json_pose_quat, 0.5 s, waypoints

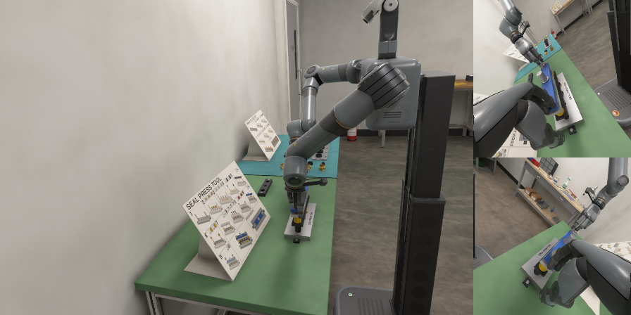R 377 -13 151, 0 0 -100, -16 99 0, 42, tips 17 15 123, 26 69 123, 6 78 124, -13 40 67. L 362 316 152, 0 0 -100, -15 99 0, 45, tips 16 -15 124, 26 -79 125, 6 -75 124, -13 -40 66. Base. Camera 264 1330 721, 28 -90 -33, -96 -27 -10
{"right": {"position": [0.377, -0.013, 0.151], "rotation": [0.001, 0.081, -0.997, 0.000], "gripper": 0.042, "thumb": [0.017, 0.015, 0.123], "index": [0.026, 0.069, 0.123], "middle": [0.006, 0.078, 0.124], "ring": [-0.013, 0.040, 0.067]}, "left": {"position": [0.362, 0.316, 0.152], "rotation": [0.001, -0.075, 0.997, -0.001], "gripper": 0.045, "thumb": [0.016, -0.015, 0.124], "index": [0.026, -0.079, 0.125], "middle": [0.006, -0.075, 0.124], "ring": [-0.013, -0.040, 0.066]}, "base": [0.000, 0.000, 0.000]}

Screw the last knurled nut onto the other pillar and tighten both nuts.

{"right": {"position": [0.338, 0.017, 0.149], "rotation": [0.001, 0.131, -0.991, 0.001], "gripper": 0.046, "index": [0.027, 0.077, 0.124], "ring": [-0.013, 0.040, 0.066]}, "left": {"position": [0.400, 0.289, 0.147], "rotation": [0.001, -0.124, 0.992, 0.000], "gripper": 0.047, "thumb": [0.016, -0.016, 0.124], "middle": [0.006, -0.079, 0.125]}, "base": [0.000, 0.000, -0.002]}
